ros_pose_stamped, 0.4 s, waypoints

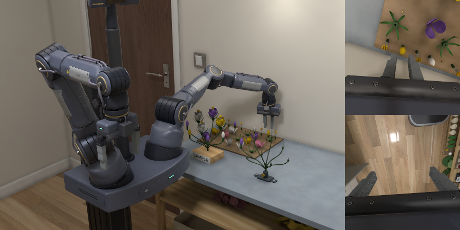R 358 -336 416, 0 0 -100, 0 100 0, 110. L 163 822 75, -4 13 -99, -95 -31 0, 23. Base. Camera 1239 -1063 973, -63 68 -36, 74 67 -4
right_pose: {position: {x: 0.3582, y: -0.3363, z: 0.4159}, orientation: {x: -0.001, y: -1.000, z: 0.000, w: 0.001}}
right_gripper: {position: 0.1100}
left_pose: {position: {x: 0.1633, y: 0.8216, z: 0.0751}, orientation: {x: -0.808, y: 0.585, z: 0.056, w: 0.041}}
left_gripper: {position: 0.0227}
base: {forward: 0.0000, left: 0.0000, turn_left: 0.000}

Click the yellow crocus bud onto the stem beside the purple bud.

right_pose: {position: {x: 0.3581, y: -0.3363, z: 0.4159}, orientation: {x: -0.001, y: -1.000, z: -0.001, w: 0.000}}
left_pose: {position: {x: 0.1630, y: 0.8218, z: 0.0344}, orientation: {x: -0.808, y: 0.585, z: 0.056, w: 0.041}}
base: {forward: 0.0001, left: -0.0002, turn_left: 0.000}
